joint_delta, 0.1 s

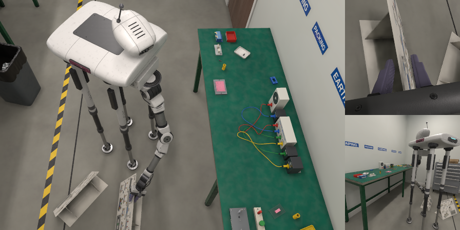R joints 16 30 112 49 133 4 -41, 350 -458 255, -12 -65 -75, -75 -43 49, 30. Torso joints 535. Base. Camera 811 -808 2375, -23 46 -86, 86 50 3

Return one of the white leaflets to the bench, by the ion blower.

R523501491484492492496500 B500500500
